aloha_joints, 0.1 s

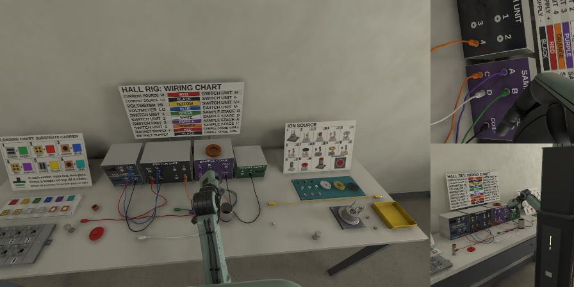R joints -98 5 121 -18 -75 -34, 87 544 152, 56 31 -77, -44 90 4, 10, tips 19 36 149, 21 77 150, 8 53 89, -13 48 79. Torso joints 703. Base. Head 86 42. Camera 36 84 840, 5 74 -67, 100 -7 0
[-1.718, 0.090, 2.112, -0.318, -1.307, -0.598, 0.09, 0.019, 0.036, 0.149, 0.021, 0.077, 0.150, 0.008, 0.053, 0.089, -0.013, 0.048, 0.079, 0.703, 0.000, 0.000, 0.000, 1.499, 0.732]

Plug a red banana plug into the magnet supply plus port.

[-1.860, 0.101, 2.063, -0.549, -1.379, -0.351, 0.08, 0.019, 0.037, 0.149, 0.020, 0.077, 0.150, 0.008, 0.053, 0.089, -0.014, 0.048, 0.079, 0.703, 0.000, 0.000, 0.000, 1.499, 0.732]
